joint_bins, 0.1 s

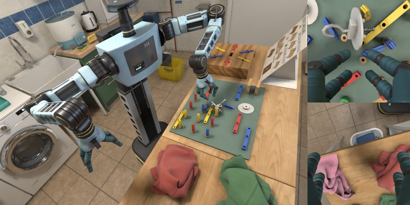R joints -49 84 66 114 -86 108 110, 361 -441 257, 0 0 -100, 0 100 0, 112, tips 19 -66 131, 19 66 131, -19 66 131, -19 -66 131. L joints 102 49 -118 129 -111 75 -34, 401 176 103, 23 12 -97, -43 -88 -21, 23, tips 19 19 131, 19 -20 131, -19 -18 131, -19 19 131. Torso joints 726. Base. Camera 796 -450 776, -62 40 -68, 67 71 -19

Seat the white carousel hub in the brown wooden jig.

128 128 128 128 128 128 128 255 128 128 128 128 128 128 128 128 128 128 128 128 130 127 132 128 131 133 140 52 128 128 128 128 128 128 128 128 128 128 128 128 128 128 128 128
